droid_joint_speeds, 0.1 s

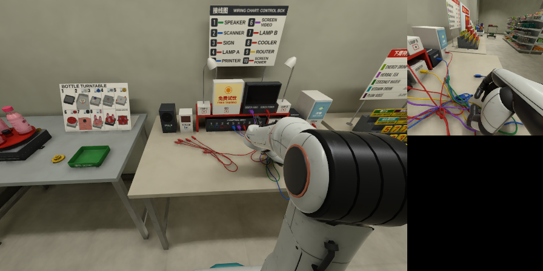R joints 10 7 120 -77 51 133, 611 -234 50, 50 -10 -86, -19 -98 1, 6, tips 24 48 154, 25 88 157, 9 62 106, -14 57 94, -30 56 84. Torso joints 341. Base. Head -3 37. Camera 27 151 622, 80 -4 -60, -5 -100 0

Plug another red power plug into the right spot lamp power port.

[-0.17, 0.33, -0.36, 0.03, 0.72, 0.18, 0.96, 0.000, 0.000, 0.000, 0.000, 0.000, 0.000, 0.000, 0.000, 0.000, 0.000, 0.000, 0.000, 0.000, 0.000, 0.000, 0.000, 0.000, 0.000, 0.00, 0.00, 0.00]
